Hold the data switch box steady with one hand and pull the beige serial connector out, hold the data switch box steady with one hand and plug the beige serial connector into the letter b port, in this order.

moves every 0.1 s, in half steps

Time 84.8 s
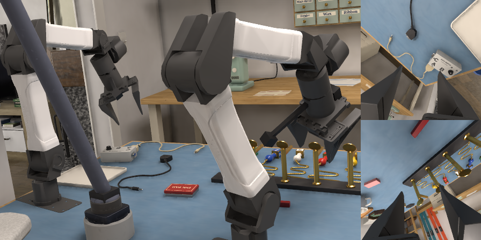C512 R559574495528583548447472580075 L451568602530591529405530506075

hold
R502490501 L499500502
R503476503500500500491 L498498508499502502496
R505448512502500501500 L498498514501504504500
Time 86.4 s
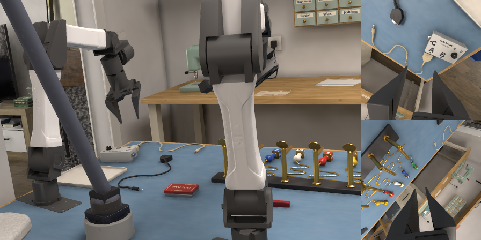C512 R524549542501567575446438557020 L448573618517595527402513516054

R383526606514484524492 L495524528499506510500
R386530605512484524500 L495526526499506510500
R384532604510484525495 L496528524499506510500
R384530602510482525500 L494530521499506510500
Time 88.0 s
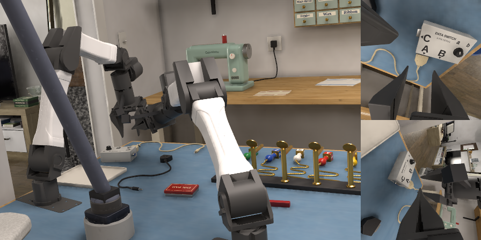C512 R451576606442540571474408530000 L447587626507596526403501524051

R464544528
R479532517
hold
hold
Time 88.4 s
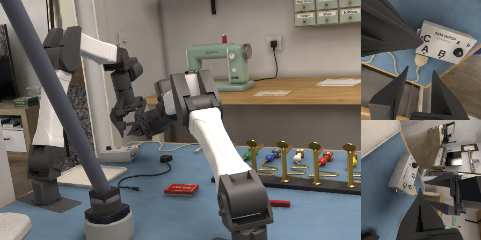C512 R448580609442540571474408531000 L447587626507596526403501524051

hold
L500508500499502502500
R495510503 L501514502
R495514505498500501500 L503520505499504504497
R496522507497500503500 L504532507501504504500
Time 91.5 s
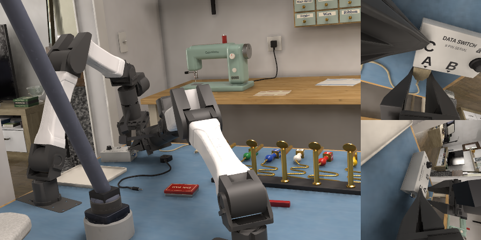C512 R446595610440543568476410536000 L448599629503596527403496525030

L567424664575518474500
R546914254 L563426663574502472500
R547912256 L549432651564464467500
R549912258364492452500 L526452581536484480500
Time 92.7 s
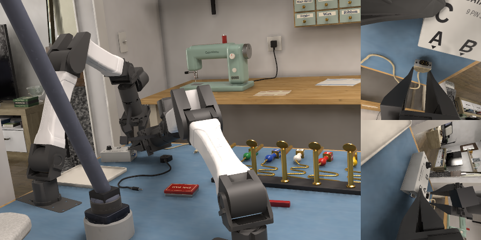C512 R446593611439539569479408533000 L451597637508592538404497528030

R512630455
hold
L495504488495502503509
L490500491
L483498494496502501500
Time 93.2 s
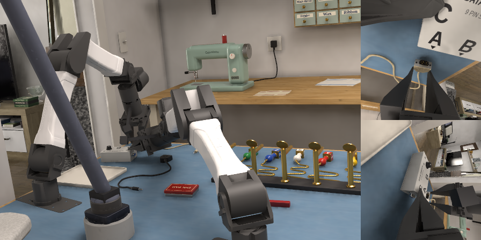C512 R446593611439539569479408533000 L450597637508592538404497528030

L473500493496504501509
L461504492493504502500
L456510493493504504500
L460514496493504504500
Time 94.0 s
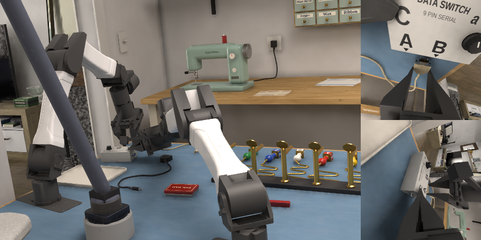C512 R446593611439539569479408533000 L443599637509594534405498532031

L483528485
L485524488492500506511
L486518492495498505500
L488510497497498503500
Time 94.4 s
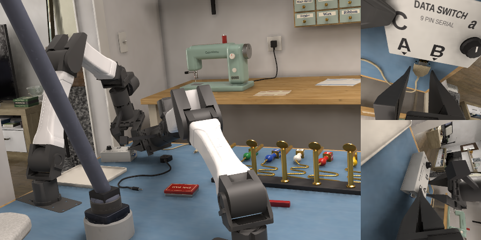C512 R446593611439539569479408533000 L443600636509594533405498532042

L490510497
hold
L495508497
hold
hold
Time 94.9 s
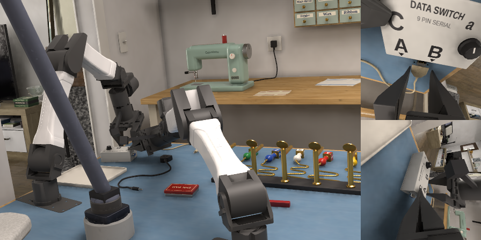C512 R446593611439539569479408533000 L442600636508594532405497532042

L501510490492500508497
L505514481486500515482
L504512485486498515500
hold
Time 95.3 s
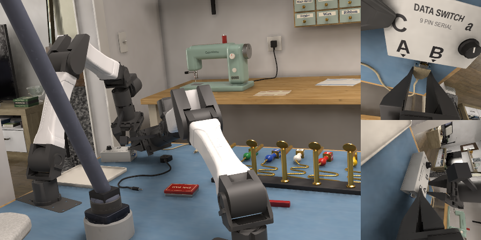C512 R446593611439539569479408533000 L443601635503596529405494532031

hold
hold
L501512488493502502490
hold
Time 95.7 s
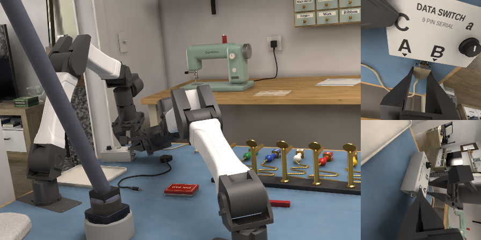C512 R446593611439539569479408533000 L443601635502596528405493532031

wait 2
L499512487
L491504485494500500500
L484498483492500498500
L482492481
L481488485494500498500
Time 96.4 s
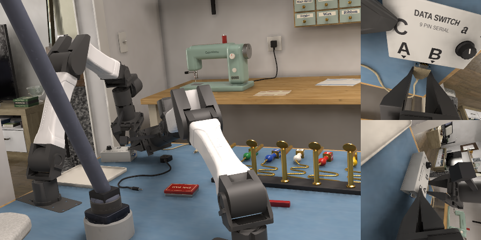C512 R446593611439539569479408533000 L441600634503597526405495532030

L486488490
hold
hold
hold
R512586476474504489500 L498492501502498499500
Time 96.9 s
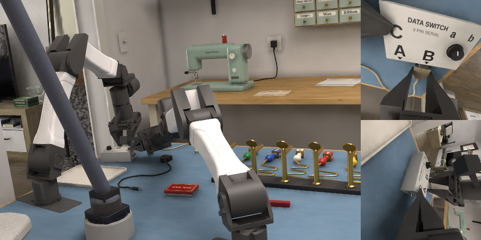C512 R446593611439539569479408533000 L440600633503597525405495531030

R512542493486504492500 L499490504505494497500
R509508496491504496500 L499490502507492496500
R502480499493504496500 L499490502510492494500
R486474507495510497500 L498490499510492494500
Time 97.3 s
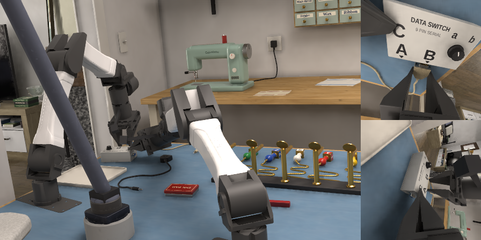C512 R446592611439540569479408534000 L440599633504596528404496528030

R475474516497518497500 L498490499507494496500
R461480523502520499500 L498492501505494497500
R457494524504520499500 L497492503505496497500
R469518517
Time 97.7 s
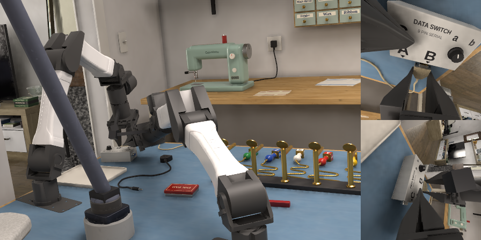C512 R442589614448541575482409537000 L440598633505595530403497525030

R483540508
R492540500
hold
R500518500
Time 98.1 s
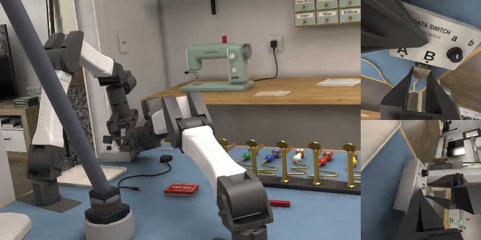C512 R439591615449540576482408536000 L440598633505595531403497525030

hold
R501522498496502499500 L499496502
R503536495492502498500 L503496497502500501500
R506556491487502495500 L504496493
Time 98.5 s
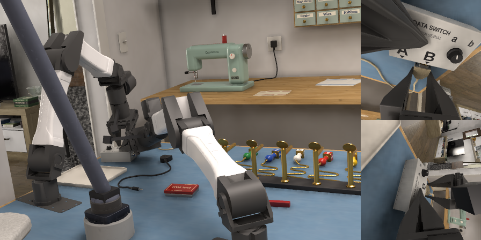C512 R440592615450540576483409537000 L440598632505595531403497525030

R506580483480502491500 L502496492
R514604479474502489500 L499498487502502501500
R513618472470502488500 L493502473493502504500
R511626468469502486500 L486506457484502506500
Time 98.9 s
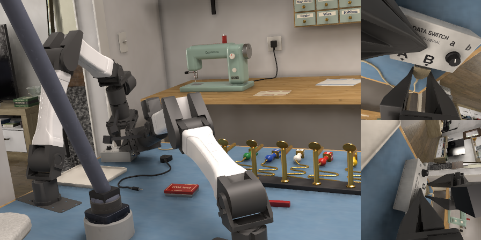C512 R440593615450541576482409537000 L440598631505595531403497526030

R512628468 L485508455483502508500
L484506457
hold
R516628469
R522644464463504484500 L484510450480500507500
R545722437444508471500 L473520414465502514500
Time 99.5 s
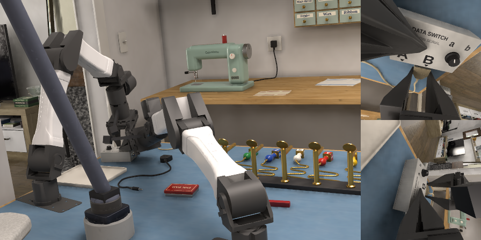C512 R440593615450541576482409537000 L440598630504595530403496526030

R576804406420514456500 L458530369447502521500
R603864376403518446500 L436534324426496530500
R624908349388520438500 L417534280407494540500
R635932333381520434500 L403530239387506543500
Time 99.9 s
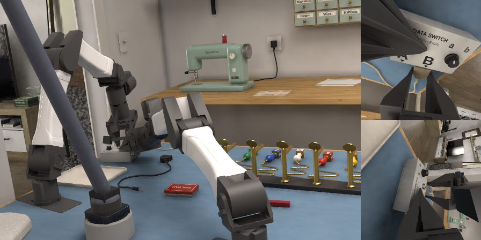C512 R440595615451542576481409538000 L440599629503596528403497524030

R642948320376522430500 L391524205370518547500
R643950318 L384514193363512551500
L376510182361498559500
R643944318 L379508187361496557500
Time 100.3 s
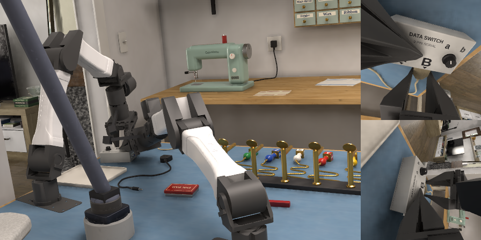C512 R441596615451543576481410539000 L438599625502597523404496526030

R640938322377520433500 L388508208368502552500
R627908339386520437500 L404512243385506544500
R613870362399518445500 L422516285406506535500
R598836385409516451500 L440522327425506528500
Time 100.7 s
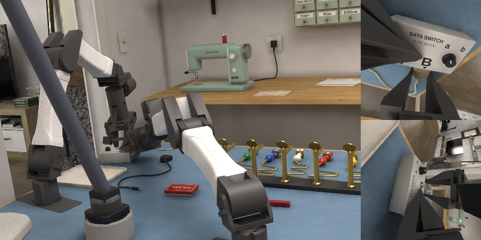C512 R440595615451541577482409537000 L438599626502597524403495525030

R582800406418514458500 L457524371445506521500
R563760417429510465500 L474516417466506512500
R541716430439506472500 L495504466489504503500
R520672441452500479500 L514490516510504494500
R501636449458496485500 L532478558528504487500
R501630451460496486500 L535476563531504485500
R506632454 L535476563531502485500
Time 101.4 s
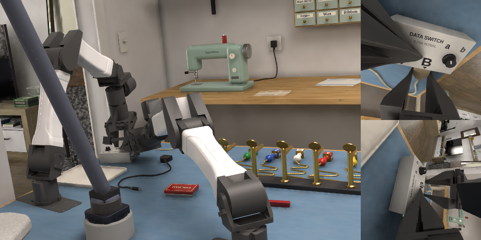C512 R439592615450539577483408536000 L439598628502596528403495525030

hold
hold
R508596471472498489500 L519484532520498489500
R508562484481500493500 L506492508510494492514
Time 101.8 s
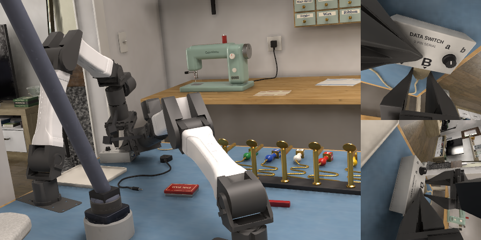C512 R439592615450540577483408536000 L439598628503596528403495525030

R503536490489500495500 L503494503508494494500
R498512493494498498500 L505494503505496495516
R503498490
R504484485 L506492508
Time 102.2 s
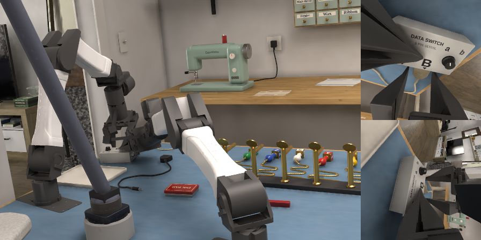C512 R440591616450539577484408536000 L438598627503595530403496523048

R516460469 L504480509
R528438456 L502466509505500497506
R538426448500500500500 L501440511
R540428450 L496416515
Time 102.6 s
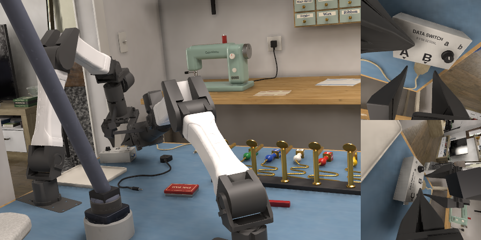C512 R444585609450543575482410539000 L438593628504595531403496523054

R535448460 L490406522
R525470467 L485412525
R516488479 L484432523
L485454519
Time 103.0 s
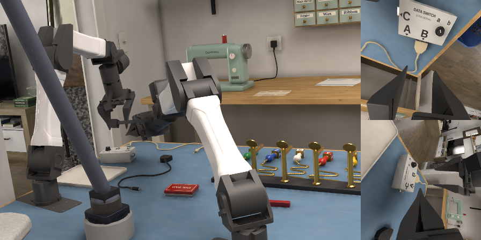C512 R448579604450541576483409538000 L436579632505594532403497523054

hold
L495494505
hold
hold
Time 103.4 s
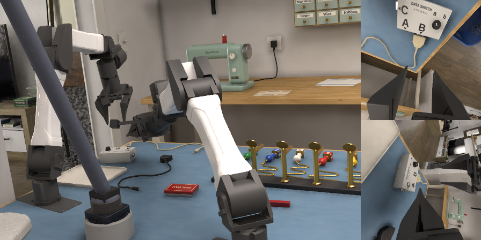C512 R449579603450542576483409539000 L435576633504595532403497523054

hold
hold
hold
hold
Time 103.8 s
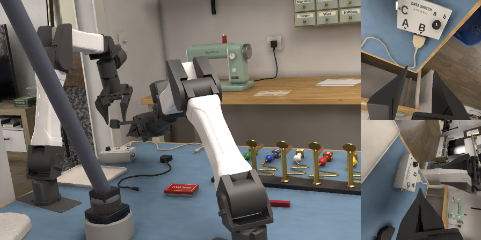C512 R449579603450542576483409539000 L435576633504595532403497523054

hold
hold
hold
hold
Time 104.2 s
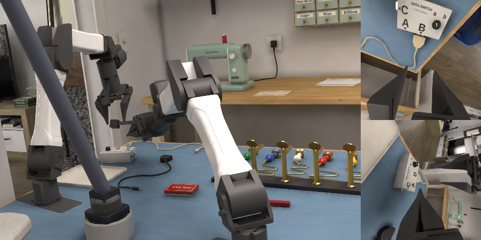C512 R449579603450542576483409539000 L435576633504595532403497523054

done
